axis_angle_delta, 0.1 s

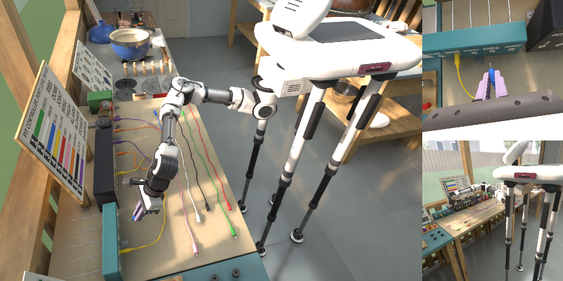R 816 312 80, 49 6 -87, 13 -99 0, 11. Base. Camera 766 849 882, -25 -70 -67, -96 29 5

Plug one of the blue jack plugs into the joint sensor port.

position: 0.9 -0.2 -0.1; rotation: -0.03 -0.02 -1.00 5.7; gripper: 0.0
base: 0.0 0.0 0.0
